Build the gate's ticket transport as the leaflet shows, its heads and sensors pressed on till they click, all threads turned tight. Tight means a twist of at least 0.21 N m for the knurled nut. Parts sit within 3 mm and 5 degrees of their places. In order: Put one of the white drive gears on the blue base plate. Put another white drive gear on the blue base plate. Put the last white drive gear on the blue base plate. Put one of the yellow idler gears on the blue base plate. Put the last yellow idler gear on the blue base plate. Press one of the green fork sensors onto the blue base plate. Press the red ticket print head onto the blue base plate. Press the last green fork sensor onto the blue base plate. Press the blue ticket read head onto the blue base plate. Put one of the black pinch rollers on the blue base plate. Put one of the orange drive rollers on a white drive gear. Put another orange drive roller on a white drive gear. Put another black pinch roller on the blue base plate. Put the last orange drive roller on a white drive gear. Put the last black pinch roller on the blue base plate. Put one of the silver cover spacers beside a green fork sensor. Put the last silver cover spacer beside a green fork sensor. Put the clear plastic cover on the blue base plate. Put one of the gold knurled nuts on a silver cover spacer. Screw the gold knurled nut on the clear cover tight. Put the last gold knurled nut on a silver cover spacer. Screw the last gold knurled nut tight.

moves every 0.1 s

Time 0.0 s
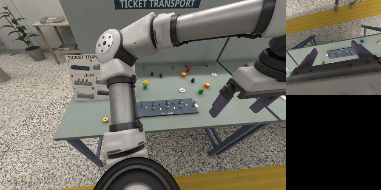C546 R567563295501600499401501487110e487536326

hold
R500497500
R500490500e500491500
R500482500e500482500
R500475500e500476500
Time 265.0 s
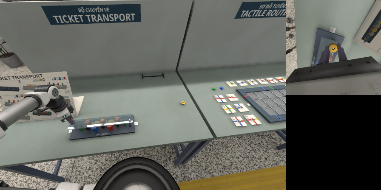C546 R403644336500600500445501584025e415558250

R499500501501561500500
R498500501501561500500
R498500501501561500500
R498500501501561500500
R498500502501561500500
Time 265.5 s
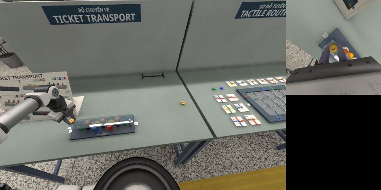C546 R403644336500600499546501589025e414563248

R498499502501561500500
R498499502501561500500
R498499502501561500500
R498499502501561500500
R499499502501561500500
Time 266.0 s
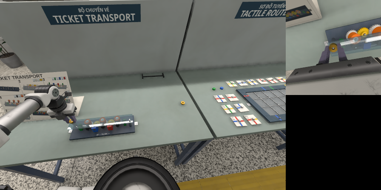C546 R403645336499600499600501504025e413566247

R499499502501561500500
R499499502501561499500
R499499502501561499500
R499499502501561499500
R499499502501561500500
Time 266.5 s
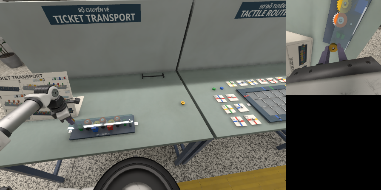C546 R403645336500600500553500415025e413568246

R499499502501561500500
R500499502501561500500
R500499502501561500500
R500499502501561500500
R500499502501561500500
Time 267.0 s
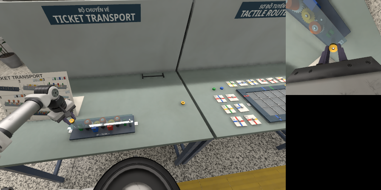C546 R403645336500600500452500412025e413571246

R500499501501561500500
R499499501501558500510
R499499501500538500500
hold
R499499501501503500500
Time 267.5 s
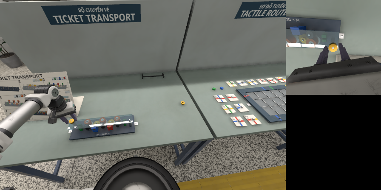C546 R403644336500600500409500460035e413572246

hold
hold
hold
hold
R500500500500476499500
R500500500500451499500
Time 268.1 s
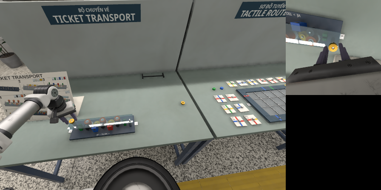C546 R403644336500600501419501442035e413572246

R500500500499439500500
R501500500499438500500
R500500500500438500500e500499500
R500500500500438500500
R500500500500438500500
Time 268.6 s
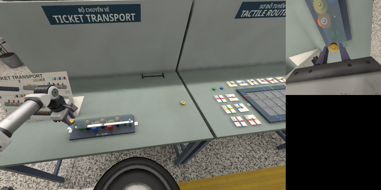C546 R403644336500600500514500401035e413570246

R500500500500438500500
R500500500500438500500
R500500500500438500500
R500500500500438500500
R500500500500438500500
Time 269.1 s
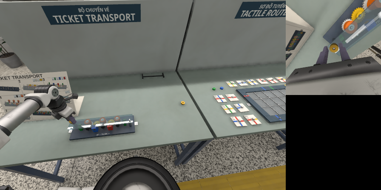C546 R403644336500600500594500467035e413567247

R500500500500438500500e500499501
R500500500500438500500
R500500500500438500500
R500500500500438500500
R501500500500438500500
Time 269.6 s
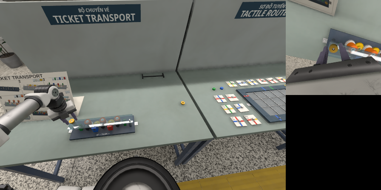C546 R403645336500600500573500568035e414565248

R500500500500442500465
R500500500500462500500
hold
hold
R500500500500500500500
hold
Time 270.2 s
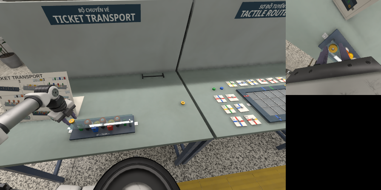C546 R403645336500600500536500593035e414563248

hold
hold
hold
hold
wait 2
R500500501500521500500
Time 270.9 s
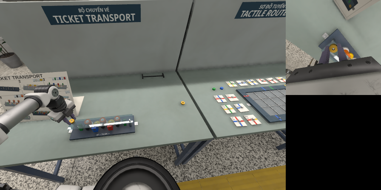C546 R403645336500600499538501593025e414563248

R500500501500542500500
R500500501501552500500
R500500501501553500500
R500500501500553500500
R500500500501553500500
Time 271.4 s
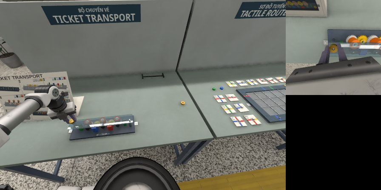C546 R403645336500600499596501528025e413566248

R499500500501553500500
R499500500500553500500
R499500500500552500500
R499500500500552500500
R499500500500553500500
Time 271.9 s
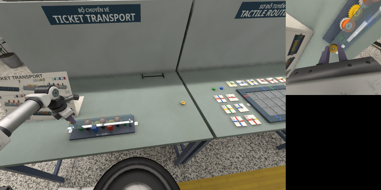C546 R403645336500600500580500440025e413568247

R498500501500551500500
R498500501500541500500
R498500501500531500500
R498500501500526500500
R498500501500524500500
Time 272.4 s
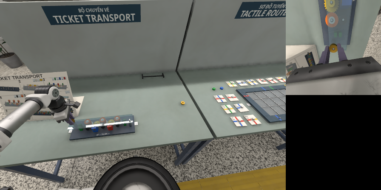C546 R403645336500600500528500404025e413570247

R498500501500524500500
R498500501501524500500
R497500501501524500500
R497500502501523500500
R498500502501523501500
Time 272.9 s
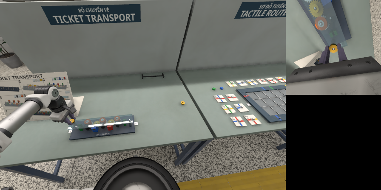C546 R403645336501600500487500401025e413570246

R498500502501524501500
R498500502501525501500
R497500502501524501500
R500500500500497500500
hold
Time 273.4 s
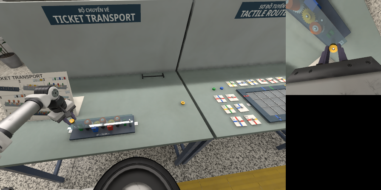C546 R403645336500600500467500406025e413571246

hold
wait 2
R500500500500498500510
hold
R500500500500499500500
hold
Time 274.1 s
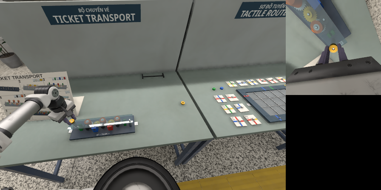C546 R403645336500600500468500405033e413571246

hold
hold
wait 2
R501494500
R503486501500499500500
R514479504500495500500
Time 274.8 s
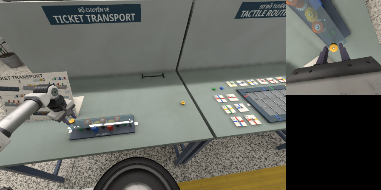C546 R404642336500600500469500405035e413569246

R529476508500491500507
R546481513500486500500
R558488516500480500500
R564495518500473499500
R565498518500467499500
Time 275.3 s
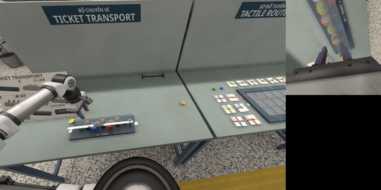C546 R427634343500600500498500400042e414562253

R565500517499463500500
R565501517499460500500
R565501518500459500500
R565500518500459500500
R565500519500459500500e515495546
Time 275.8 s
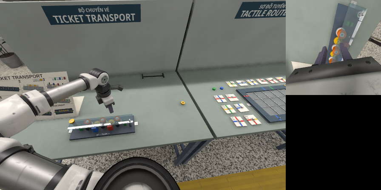C546 R461634352500600500562500421042e419557272

R565500519500459500500
R565500518501459500500
R565500518501459500500
R565500518500459499500
R565500519500460499500
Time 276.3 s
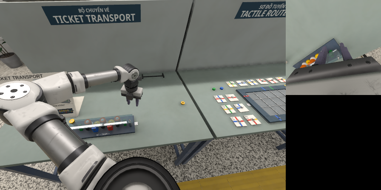C546 R494634361500600500598500481042e432554298

R564500519500460500500
R564499519500459500500
R565499519501459500500
R565500519501459500500
R565500519500460500500
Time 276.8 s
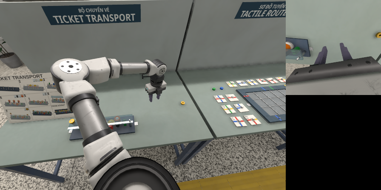C546 R528634370500600500587500550042e455552320

R565499518500459500500
R565499518500459500500
R565500519501460500500
R565505519501461500500
R563512518501463499500
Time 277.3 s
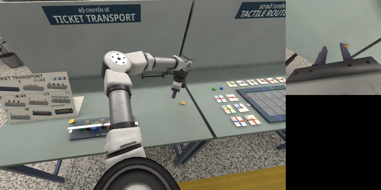C546 R561635380499600500533500594042e486554333

R554524516500467499500
R542534513500473499500
R526539508500480500500
R513536505501486500500
R503527503501491500500
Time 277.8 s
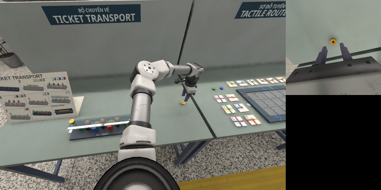C546 R580651385500600499490500599042e507565337

R500517501
R500507500
hold
hold
hold
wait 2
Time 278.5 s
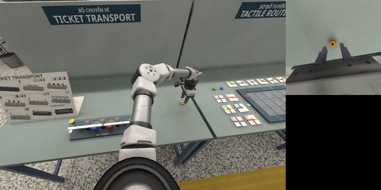C546 R580655385500600500487500599042e507568337

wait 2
R500505500
R500510499
R500516498
R500518498
R500515499
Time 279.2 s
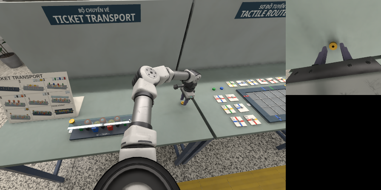C546 R580661384500600500487500599042e508571338

R500510500
R500505500
hold
hold
R500500500500500499460
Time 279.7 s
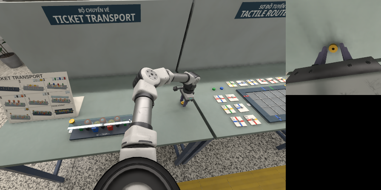C546 R580663384500600500487500599042e508572338

R500500500500500499460
R500500500500500500460
hold
R500500500500500500469
hold
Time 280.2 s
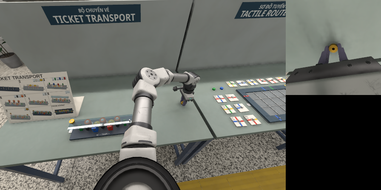C546 R580663384500600500487500599027e508572338

hold
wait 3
R500494500
R499486500
R495474498e489486499
R488466494500499500500e482481499
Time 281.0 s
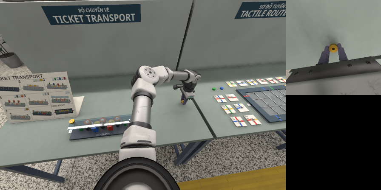C546 R580658384500600500487500599026e506569338

R475462488e469471496
R462464481499498501500e458467492
R452473476499498501500
R447484473499498500500
R443492472499498500500
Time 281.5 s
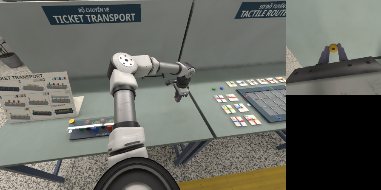C546 R561643375500600500484500599026e484554333

R443495471
R443496471499498501500
R443497471e450485471
R443497472500498500500e445498468
R443496472500498500500e444502464
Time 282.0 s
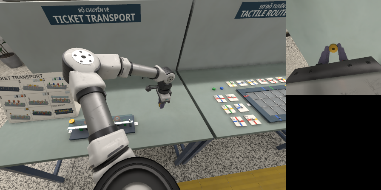C546 R532640361500600500481500598026e457546319

R443496472499498500500e445509461
R444496472e450505457
R445497472499498500500e454506453
R445496473500498501500e457509450
R450498475500498501500e464509452
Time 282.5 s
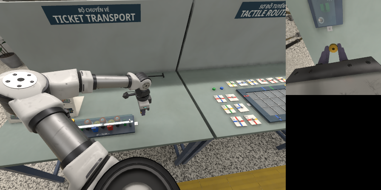C546 R503638347500600500477500597026e432550296

R456500478e473502455
R465502482499499500500
R473503486
R484506492500499500500
R493507497
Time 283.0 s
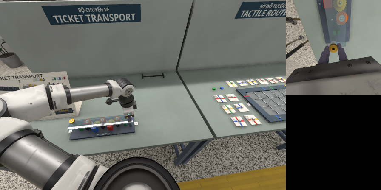C546 R486639338500600500475500597026e423550279

R498505500
hold
R500500500
hold
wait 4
R501500500
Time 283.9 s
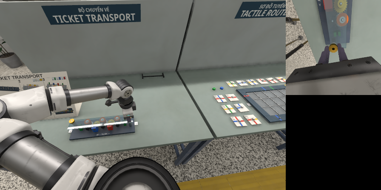C546 R485640338500600500475500597026e423551279

R502500501
R502501502
R501503501
R501504500
R500505500
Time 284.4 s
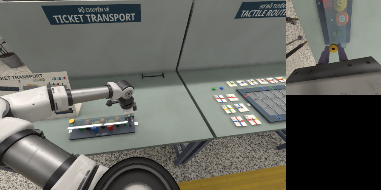C546 R486641339500600500475500597026e423551280

R500505500
R500505500
R500504500
R500504500
R500504500
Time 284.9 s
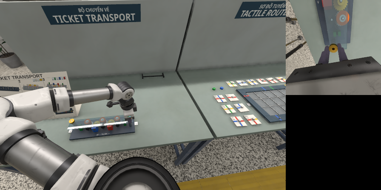C546 R486643339500600500475500597026e423552281

hold
hold
R499503500500523500500
R499503500500547500500
R499503500500560500500
